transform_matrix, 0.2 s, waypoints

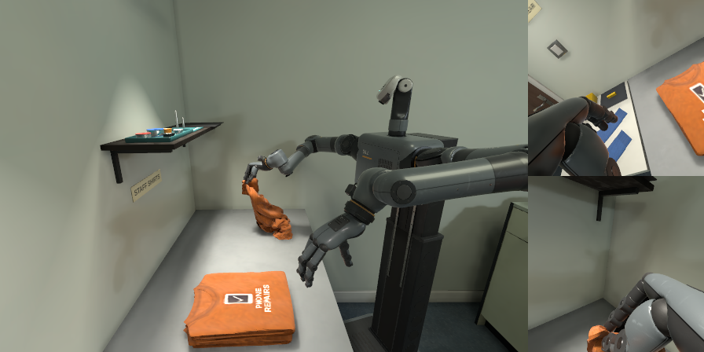R 571 -415 326, 54 -8 -84, 20 -95 22, 3, tips 17 29 124, 24 48 124, 6 49 125, -13 48 121. L 544 359 352, -1 0 -100, -100 0 1, 96, tips 17 13 122, 29 -106 123, 6 -107 125, -18 -107 121. Base. Camera 808 785 722, -26 -92 -29, -96 27 -2
right matrix: 0.819 0.203 0.538 0.571 0.288 -0.955 -0.078 -0.415 0.497 0.218 -0.840 0.326; gripper: 0.003; thumb: 0.017 0.029 0.124; index: 0.024 0.048 0.124; middle: 0.006 0.049 0.125; ring: -0.013 0.048 0.121
left matrix: 0.000 -1.000 -0.007 0.544 -1.000 0.000 -0.004 0.359 0.004 0.007 -1.000 0.352; gripper: 0.096; thumb: 0.017 0.013 0.122; index: 0.029 -0.106 0.123; middle: 0.006 -0.107 0.125; ring: -0.018 -0.107 0.121
base: 0.000 0.000 0.000

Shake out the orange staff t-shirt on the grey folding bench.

right matrix: 0.743 0.235 0.626 0.583 0.353 -0.933 -0.069 -0.406 0.568 0.272 -0.777 0.363; gripper: 0.000; thumb: 0.020 0.058 0.113; index: 0.022 0.032 0.116; middle: 0.006 0.040 0.120; ring: -0.012 0.048 0.121
left matrix: 0.000 -1.000 -0.006 0.544 -1.000 0.000 -0.004 0.359 0.004 0.006 -1.000 0.352
